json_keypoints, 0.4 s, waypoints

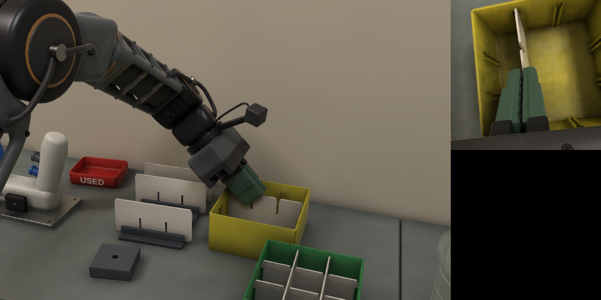R 610 30 64, 27 -65 -71, -92 -39 1, 1. Base. Camera 27 -390 467, 70 57 -42, 65 -76 4
{"arm": {"points": [577.6, 108.6, 148.6, 620.0, 34.4, 63.7, 600.5, 26.1, 63.8]}, "base": [0.0, 0.0, 0.000]}

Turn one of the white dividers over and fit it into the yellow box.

{"arm": {"points": [577.5, 108.7, 147.7, 628.5, 38.2, 62.6, 591.5, 22.5, 62.9]}}
